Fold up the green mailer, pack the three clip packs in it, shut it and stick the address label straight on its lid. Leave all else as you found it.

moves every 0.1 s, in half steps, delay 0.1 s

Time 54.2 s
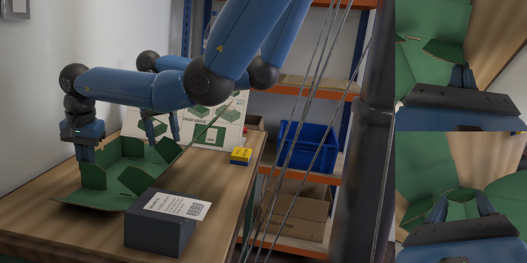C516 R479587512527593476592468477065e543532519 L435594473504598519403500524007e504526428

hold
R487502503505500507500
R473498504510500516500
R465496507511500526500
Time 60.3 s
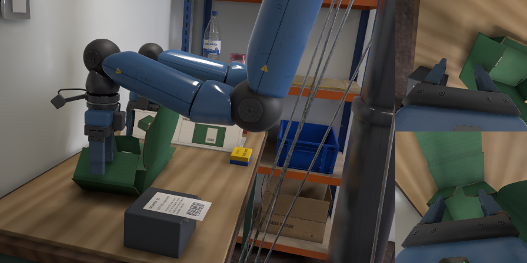C516 R464585516496599491598502479079e546533517 L451579445500600500505500600067e525534417

L511500575499520493500
L511510562500514487500
L509522543498506481500
R500518500500500496489 L508530524497502476500
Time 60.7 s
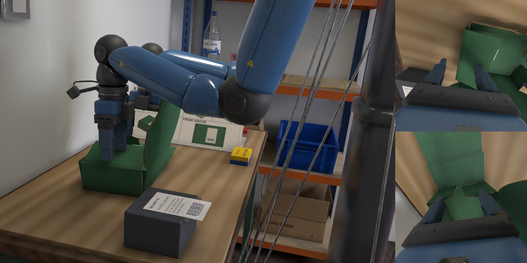C516 R464585516496599490598502479080e545533517 L454579461505600499520500598068e520532423

R500520500 L505530512496500473500
R500522500497500496479 L505528507496500473497
R500524500 L503528506495500475500
R500520500 L503524504493500474486
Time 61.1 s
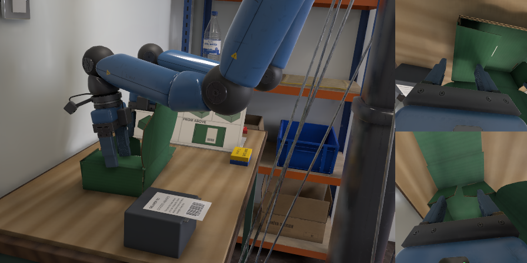C516 R464586516496599490598502479066e545533517 L456585464523597495520500598068e512529428

L504520502493500474500
L504522497495500475479
L503528495495500475500
R499516502501500498500 L503532495495500475494
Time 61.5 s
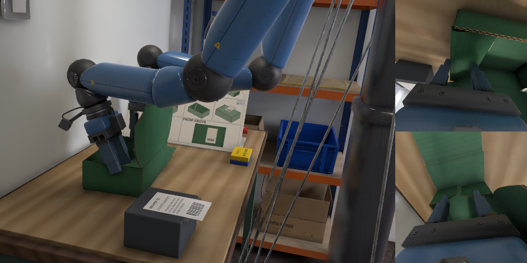C516 R464587516497599489598501479058e545533518 L457589464542590491520500598048e502524432

L502540492496500478500
L502550492498502481493
R500516500500500496500 L502560492502502488500
R488506501499500497500 L487508503500500500500
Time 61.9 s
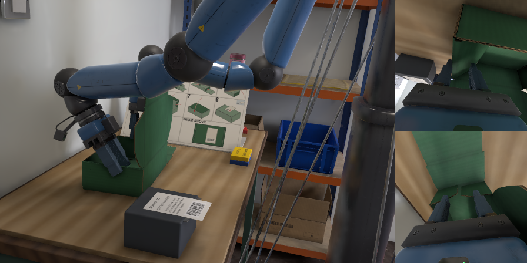C516 R464586516495599490598502479057e545532518 L458589463555582487520503598039e491516437

hold
L489508503505502498503
hold
hold
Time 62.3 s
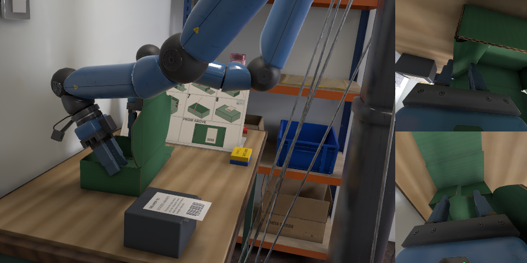C516 R463586516496599490598502478058e545533518 L456589464555582486520504598038e492517437

L507504499506498501532
L514498498509496505500
L510494498509496509500
L502490505505498512500
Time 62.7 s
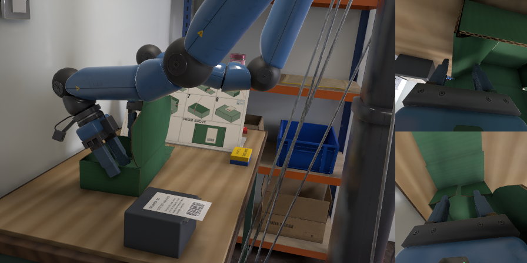C516 R463586516496599489598502479058e545533518 L458589463554584490518500598064e495520434

R503510499 L498492512503500515500
R505512498500500496500 L498494517502500517500
hold
hold
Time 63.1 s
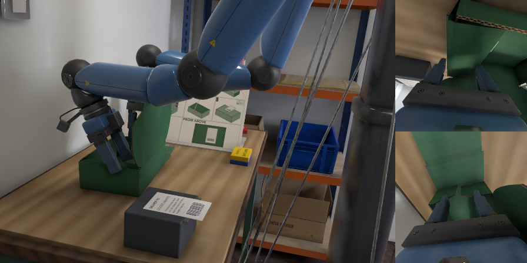C516 R463586516496599490598501479058e544532518 L458587466544589493518499598070e502524432

hold
R504514500 L499502502500500500488
R505516498
R507518499
R507520499
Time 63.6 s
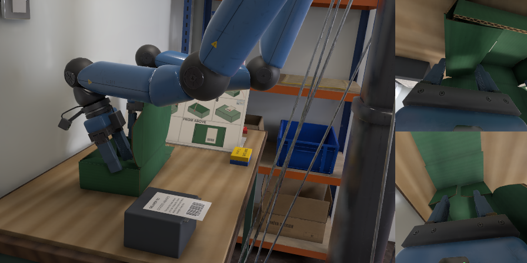C516 R463586516497599490598501479058e544532518 L458587466544590494517499598070e502524432

hold
L499502502500500500496
L497508501498500499500
L499514502496498498495
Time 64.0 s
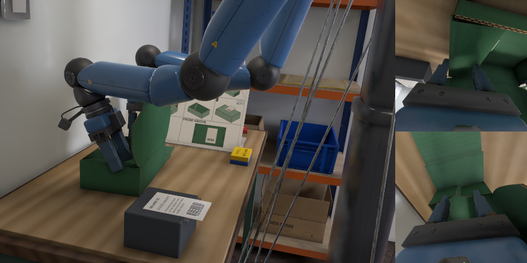C516 R463587516497599490598501479057e544532518 L458587466543590493518499598056e502524432

L500524500497498494500
L500530500499498488500
L500522500500498491500
hold
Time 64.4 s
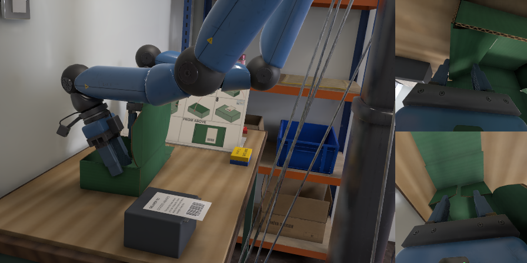C516 R463587516497599490598501479057e544532518 L458590465548587491517501599052e498522434

hold
L502510501513494496500
L503500504523490494494
L502504501517492493500
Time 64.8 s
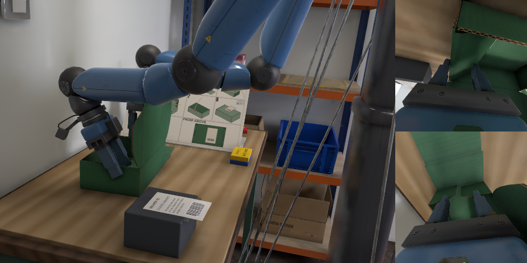C516 R463587516497599490598501479057e544532518 L458591465549587495514498599052e498522433

L503518499505496491491
L502528496495500488500
L500528496491504486485
L501528498491506491500
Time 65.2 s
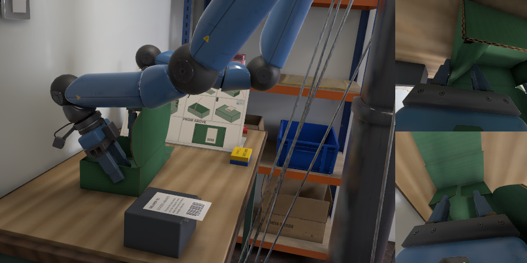C516 R463587516497599490598501479057e544532518 L459593464555583501511492599045e495521432

L501524498489506499490
L502510488487506503463
L503496481487504503500
L502494483488502501500
